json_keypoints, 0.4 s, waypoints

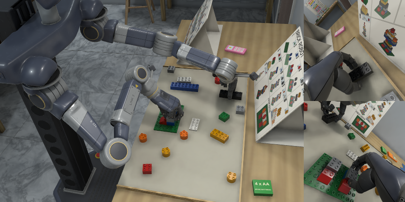R 432 5 53, 1 0 -100, 100 -3 1, 25, tips 14 27 124, 24 67 125, 7 67 124, -10 43 56, -22 42 51. L 655 210 31, 0 0 -100, -7 -100 0, 43, tips 15 -17 124, 24 -76 125, 6 -75 125, -10 -41 66, -21 -39 60. Base. Camera 667 -897 976, -24 71 -67, 97 24 -9
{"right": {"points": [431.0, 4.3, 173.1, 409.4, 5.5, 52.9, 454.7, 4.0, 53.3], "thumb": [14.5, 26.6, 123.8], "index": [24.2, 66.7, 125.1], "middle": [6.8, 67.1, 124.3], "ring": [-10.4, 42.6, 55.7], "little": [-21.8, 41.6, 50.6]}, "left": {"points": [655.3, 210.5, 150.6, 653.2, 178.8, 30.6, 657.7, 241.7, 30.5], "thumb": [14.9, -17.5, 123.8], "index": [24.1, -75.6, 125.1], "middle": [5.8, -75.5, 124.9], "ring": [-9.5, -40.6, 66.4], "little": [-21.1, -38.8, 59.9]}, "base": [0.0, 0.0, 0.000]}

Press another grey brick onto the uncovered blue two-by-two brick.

{"right": {"points": [431.6, 5.3, 170.1, 405.5, 5.8, 50.1, 457.4, 4.3, 50.0], "thumb": [14.2, 22.5, 123.8], "index": [24.3, 70.8, 125.2], "middle": [6.5, 71.2, 124.6], "ring": [-10.6, 42.9, 55.3], "little": [-21.1, 40.8, 51.0]}, "left": {"points": [657.3, 210.3, 147.9, 655.4, 184.7, 28.0, 659.1, 235.5, 27.9], "thumb": [15.0, -23.4, 123.8], "index": [24.1, -68.4, 125.1], "middle": [6.6, -68.2, 124.9], "ring": [-9.5, -40.6, 66.6], "little": [-20.6, -38.9, 59.3]}}
